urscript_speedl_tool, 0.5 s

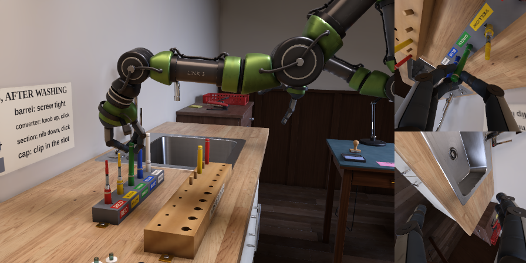R 304 164 1342, -56 70 44, -54 -72 44, 126, tips 0 -75 146, 12 74 147, -12 74 147. L -175 223 870, 11 87 49, -93 27 -27, 0, tips 0 7 143, 12 -15 148, -12 -2 143. Base. Camera 365, 0 20 98, 100 -2 0

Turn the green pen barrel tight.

speedl(in_tool([0.000, 0.000, 0.000, 0.00, 0.00, 0.00]), a=5) # right
rq_move(0) # right
set_thumb([0.000, 0.000, 0.000]) # right
set_index([0.000, 0.000, 0.000]) # right
set_middle([0.000, 0.000, 0.000]) # right
speedl(in_tool([0.000, 0.000, -0.003, -0.04, -0.01, -0.11]), a=5) # left
rq_move(242) # left
set_thumb([0.000, 0.031, 0.010]) # left
set_index([0.000, -0.050, 0.017]) # left
set_middle([0.000, -0.018, 0.005]) # left
set_base([0.000, 0.000, 0.000])
